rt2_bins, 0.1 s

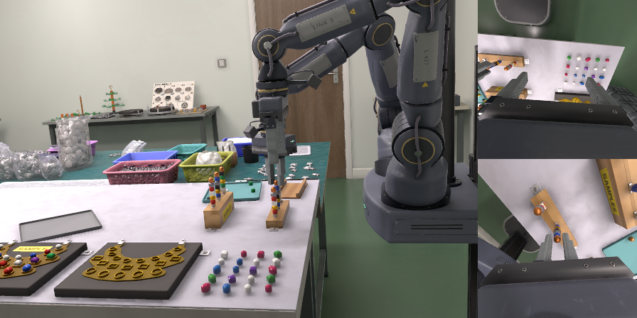R 403 108 958, 0 0 -100, 90 -44 0, 19. L 363 331 1079, 0 0 -100, 0 100 0, 110. Base. Camera 208 1390 1297, 22 -95 -21, -98 -20 -8

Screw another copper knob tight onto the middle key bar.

0 128 128 129 128 128 168 211 128 128 128 128 128 128 0 128 128 128
